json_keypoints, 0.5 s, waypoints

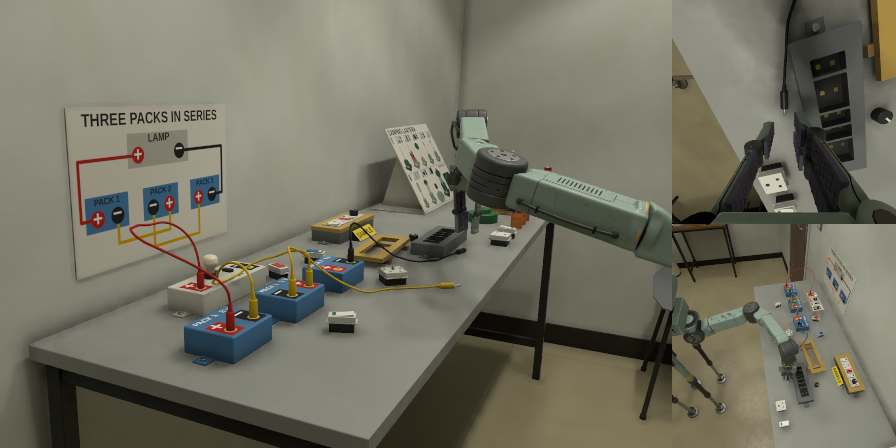R 703 -347 68, -2 -6 -100, 96 -29 0, 25. Base. Camera 355 1145 388, 42 -88 -21, -90 -43 2
{"arm": {"points": [705.8, -339.4, 187.9, 682.1, -340.1, 68.2, 724.8, -353.0, 68.1]}, "base": [0.0, 0.0, 0.000]}

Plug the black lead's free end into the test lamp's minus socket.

{"arm": {"points": [703.8, -338.9, 137.6, 680.1, -339.8, 17.9, 723.0, -352.2, 17.8]}, "base": [0.0, 0.2, 0.000]}
